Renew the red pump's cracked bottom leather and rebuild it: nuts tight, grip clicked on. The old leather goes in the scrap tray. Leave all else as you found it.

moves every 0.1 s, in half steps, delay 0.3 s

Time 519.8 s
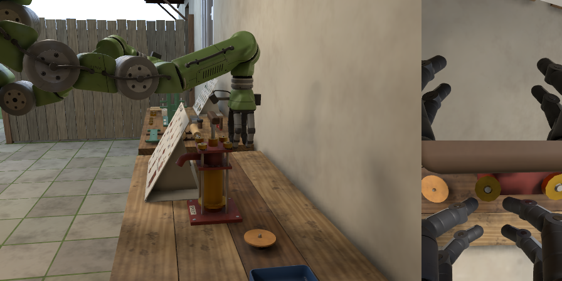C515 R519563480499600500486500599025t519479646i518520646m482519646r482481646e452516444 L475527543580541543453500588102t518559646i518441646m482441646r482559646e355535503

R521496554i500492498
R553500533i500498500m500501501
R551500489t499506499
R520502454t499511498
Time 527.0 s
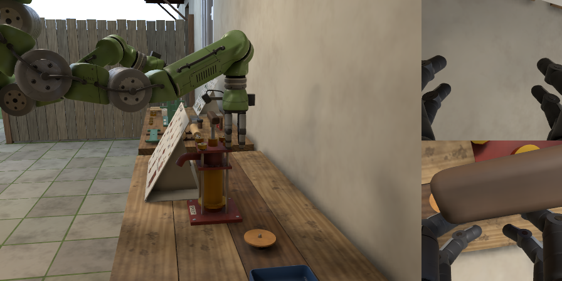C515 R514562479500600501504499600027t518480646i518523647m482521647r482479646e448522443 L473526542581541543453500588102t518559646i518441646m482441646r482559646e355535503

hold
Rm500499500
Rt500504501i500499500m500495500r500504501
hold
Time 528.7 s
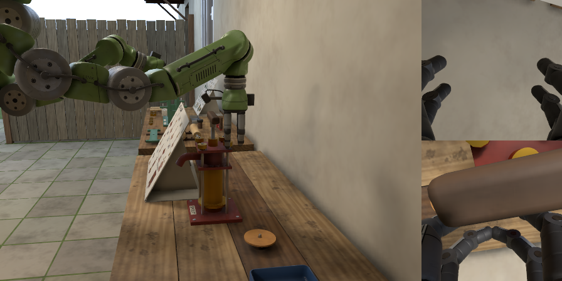C515 R514562479500600500504500600018t518485646i518520646m482505642r482495642e448521443 L474526542581541543453500588102t518559646i518441646m482441646r482559646e355535503

R498498504500468500500
R498496504500462498500
R496496504500462498500
R496494504500462500500
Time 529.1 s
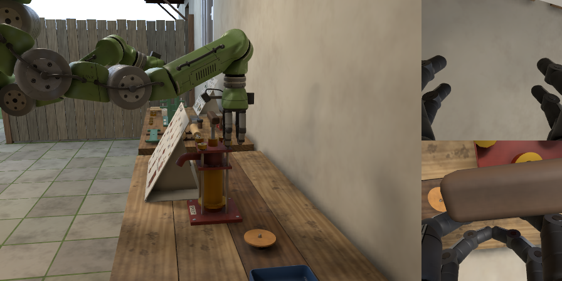C515 R513562479500600500492500600018t518485646i518520646m482505642r482495642e448520443 L474526542581541543453500588102t518559646i518441646m482441646r482559646e355535503

R496492504500462500500
R496492502500472500500
hold
hold
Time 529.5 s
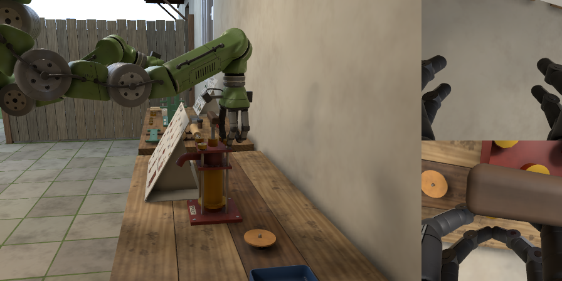C515 R513561481500600500462500592018t518485646i518520646m482505642r482495642e448519444 L474526542581541543453500588102t518559646i518441646m482441646r482559646e355535503

R496498500500500500500
hold
R498490498500506500500
R498478496500514500500
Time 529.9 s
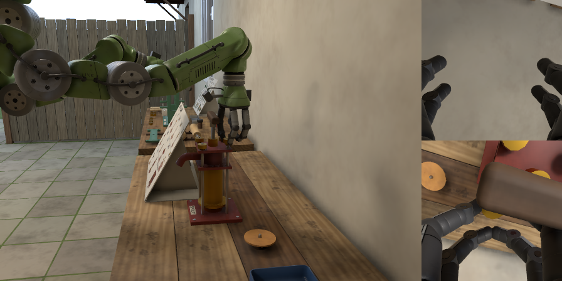C515 R513561481500600500457500590018t518485646i518519646m482505642r482495642e448518444 L474526542581541543453500588102t518559646i518441646m482441646r482559646e355535503

R501474486500524500500
R507478470500532500500
R515484445500534500500
R519492421500530500500
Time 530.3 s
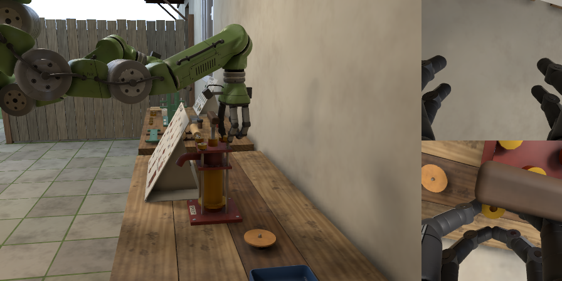C515 R513558481500600500462500593018t518485646i518519646m482505642r482495642e448517444 L474526542581541543453500588102t518559646i518441646m482441646r482559646e355535503

R519502401500520500500
R514510393500510500500
R503532404
R489562427
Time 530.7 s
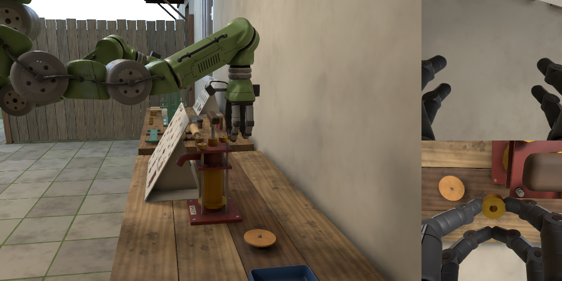C515 R517556469500600500484500599018t518485646i518519646m482505642r482495642e450517439 L474526543581541543453500588102t518559646i518441646m482441646r482559646e355535503

R479588450
R475598468
R472604477
R472604477
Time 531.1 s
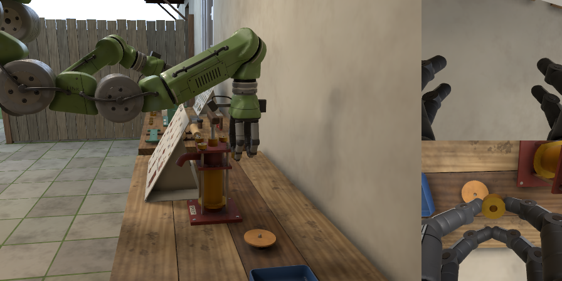C515 R517568449500600500486500599018t518485646i518519646m482505642r482495642e446528428 L474526542581541543453500588102t518559646i518441646m482441646r482559646e355535503

R472604477
R472604477
R472600479
R476590482
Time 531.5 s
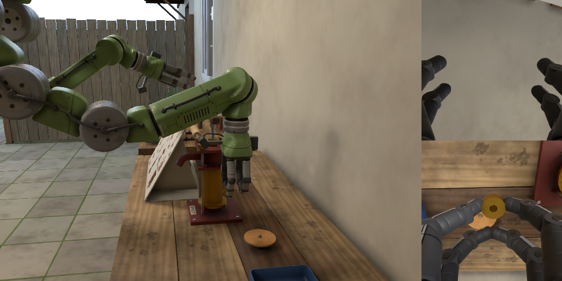C515 R512587445500600500486500599018t518485646i518519646m482505642r482495642e440539425 L474526542581541543453500588102t518559646i518441646m482441646r482559646e355535503

R481574486
R489554491
R492540495
R496534498
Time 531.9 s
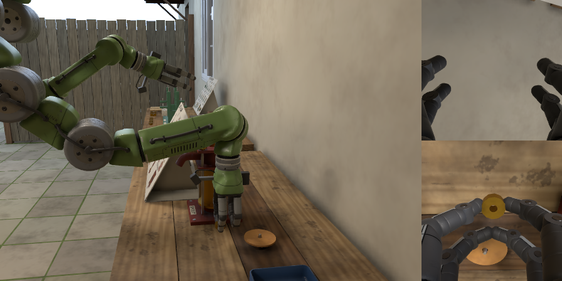C515 R507608441499600500486500599018t518485646i518519646m482505642r482495642e433548422 L474526542581541543453500588102t518559646i518441646m482441646r482559646e355535503

R498522498
R498508500
hold
hold
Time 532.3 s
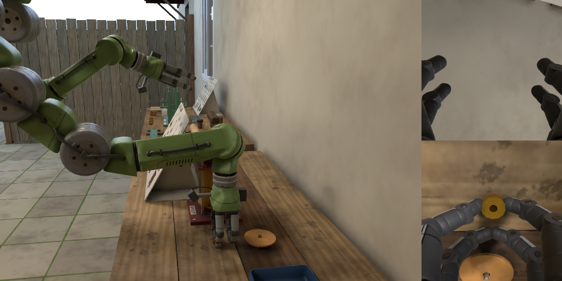C515 R506617440500600500486500599018t518485646i518519646m482505642r482495642e431550421 L474526542581541543453500588102t518559646i518441646m482441646r482559646e355535503

Rt501521490i499468485m500481489r500519489
R498500500500498500500t500510496i500484495m500490496r500510496
R498500500500496500500t499500500i500499500m500499500r500501500
Rt500499500i500501500m500501500r500499500
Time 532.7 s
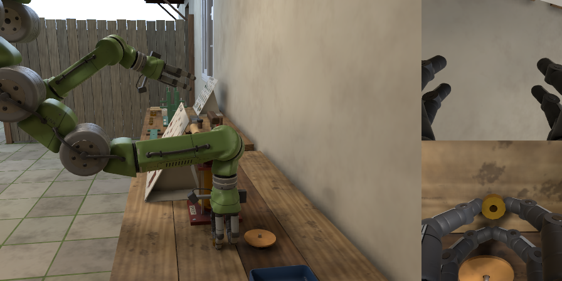C515 R506617440500600500486500599018t518485646i518519646m482505642r482495642e431551421 L474526542581541543453500588102t518559646i518441646m482441646r482559646e355535503

Rt500499500i500501500m500501500r500499500
Rt500498499i500502499m500502499r500498499
R500494500t500497500i500503500m500503500r500497500
R500472498t500491500i500509500m500514502r500486502
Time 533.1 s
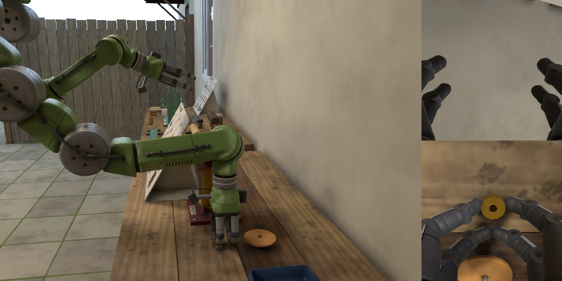C515 R506617440500600500485500599022t518483647i518521647m482507643r482493643e431551421 L474526542581541543453500588102t518559646i518441646m482441646r482559646e355535503

R500444500500502500500t501490500i500510500m500518503r500482503
R504418504i500506500m500516503r500484503
R511404511500502500500i500501500
R520396518i500498500m500505501r500495501
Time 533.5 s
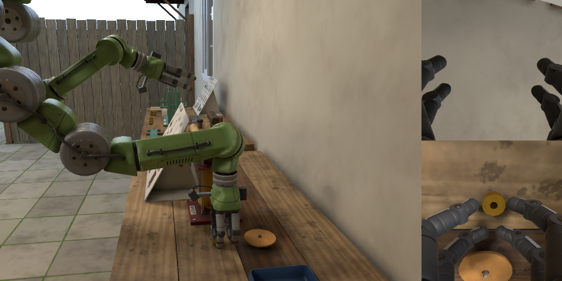C515 R506612440500600500485500599038t518474646i518529646m482518645r482482645e431550421 L474526542581541543453500588102t518559646i518441646m482441646r482559646e355535503

R528394523
R530396525m500502500
R532394525
R530396525
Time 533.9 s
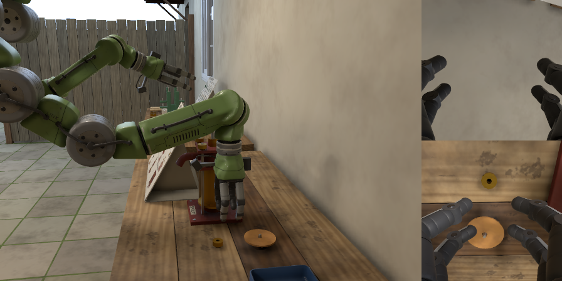C515 R509594443501600500486500599042t519471646i518530646m482527646r482472647e434546422 L474526542581541543453500588102t518559646i518441646m482441646r482559646e355535503

R530396527
R527402535500502500500
R521412550500506500500
R509440575500510500500
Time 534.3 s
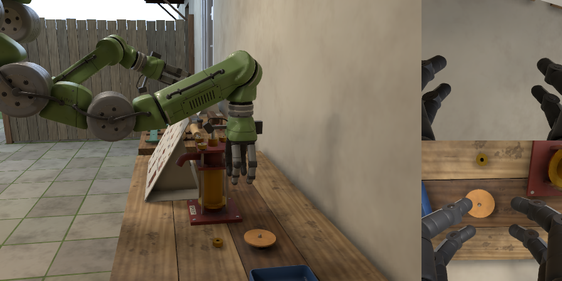C515 R516573448500600500486500599042t519471646i518529646m482529646r482472647e444534426 L474526542581541543453500588102t518559646i518441646m482441646r482559646e355535503

R499470594500514500500
R492490606500516500500
R490496610502518500500
R488498607502518498500
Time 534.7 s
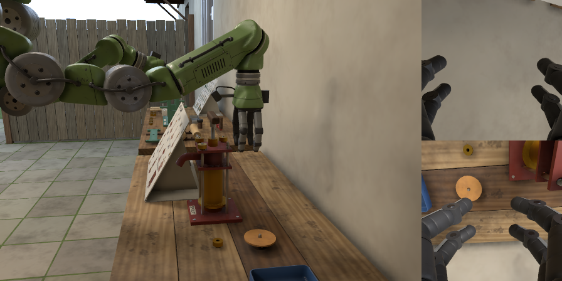C515 R520558461500600500491500600042t519471646i518529646m482529646r482472647e451520433 L474526542581541543453500588102t518559646i518441646m482441646r482559646e355535503

R486500603502518498500
R488504587502516498500
R492510566502516498500
R495518534502516498500
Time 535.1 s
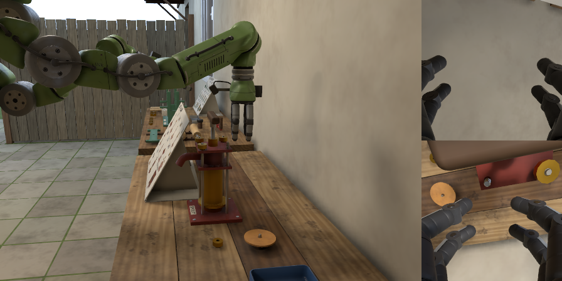C515 R518557486499600499506501600042t519471646i518529646m482529646r482472647e453512448 L474526543581541543453500588102t518559646i518441646m482441646r482559646e355535503

R497524510502514498500
R498520496
hold
hold
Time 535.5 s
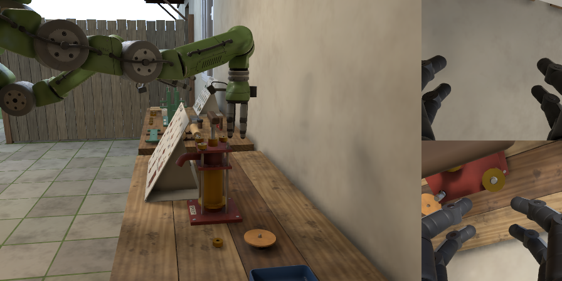C515 R517560495500600500515501599042t519471646i518529646m482529646r482472647e453507453 L474526543581541543453500588102t518559646i518441646m482441646r482559646e355535503

hold
hold
hold
R498498500
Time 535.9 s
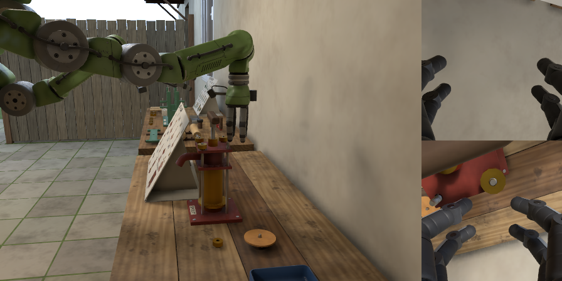C515 R517562495500600500517500599042t519471646i518529646m482529646r482472647e453509453 L474526542581541543453500588102t518559646i518441646m482441646r482559646e355535503

R500498500
hold
hold
hold
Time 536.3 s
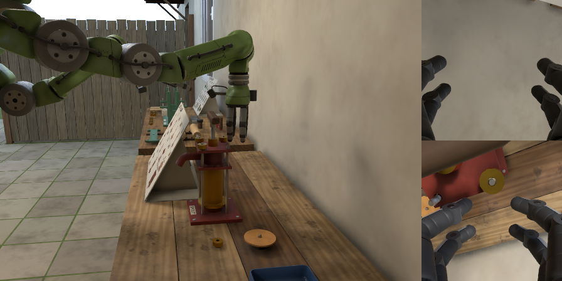C515 R518562496500600500517500599042t519471646i518529646m482529646r482472647e453508453 L474526543581541543453500588102t518559646i518441646m482441646r482559646e355535503

R482502500t500503500i500497500m500497500r500504500
R468506503t500508500i500491500m500491500r500510500
R466508503t500511500i500489500m500488500r500512500
R472504503t500511500i500489500m500488500r500512500
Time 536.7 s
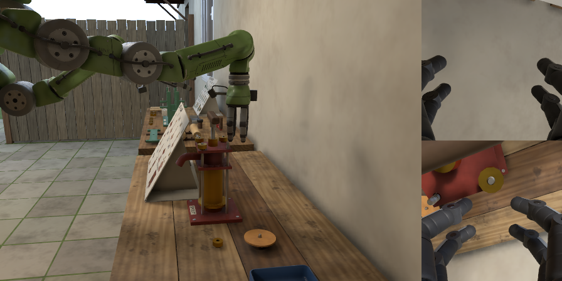C515 R518562496500600500517500599042t519471646i518529646m482529646r482472647e453508453 L474526543581541543453500588102t518559646i518441646m482441646r482559646e355535503

R482502500t500509500i500490500m500490500r500505500
Rt500498500i500501500m500495500r500505500e500486502
Rt500507497i500489496m500492497r500510496
Rt500523489i500468484m500473485r500530484
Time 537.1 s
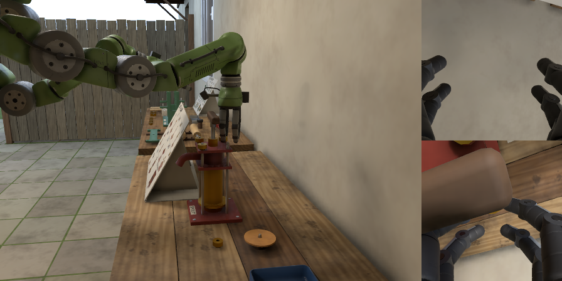C515 R512563497501600500517500599021t519482647i518519647m482515647r482485647e449516453 L474526542581541543453500588102t518559646i518441646m482441646r482559646e355535503

Rt500535480i500453469m500459470r500542469
Rt500538476i500450463m500461468r500538468
Rt500538476r500538468
R496498498500498500500r500537469
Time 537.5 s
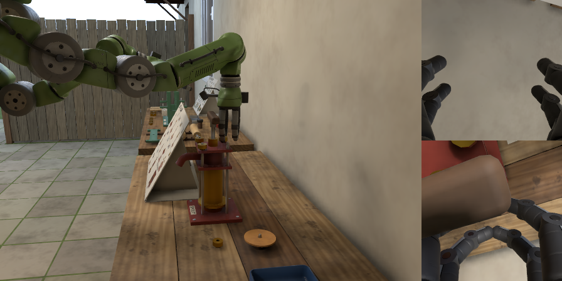C515 R512563497500600500517500599019t519482646i518517646m482506643r482496643e449515453 L474526543581541543453500588102t518559646i518441646m482441646r482559646e355535503

R496498500500486500500i500450463
R496498504500474500500
R496498504500468500500
R496496504500466500500
R496496504500464500500
R494498503500464500500
